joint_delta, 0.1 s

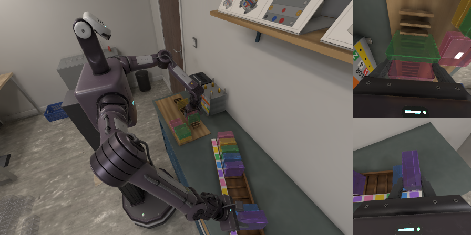R joints -21 116 -41 101 14 -10 122, 456 -594 201, 68 -19 -71, -27 -96 0, 41. L joints 88 8 -129 68 -72 4 69, 513 172 93, -4 36 -93, -99 -12 -1, 98. Torso joints 898. Base. Camera 225 -732 943, 13 72 -68, 96 -27 -10

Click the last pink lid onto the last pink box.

R464443551463483497466496 L562524518565464520514491 B500500500
